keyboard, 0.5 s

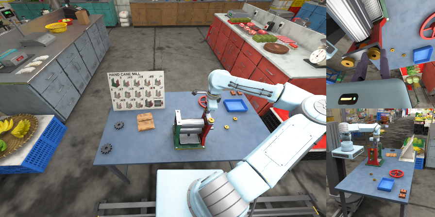R 257 531 466, 1 100 0, 15 0 99, 27. Base. Head 0 49. Camera 779, 0 76 65, 100 0 0

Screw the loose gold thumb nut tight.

> d10 s10 e58 x9
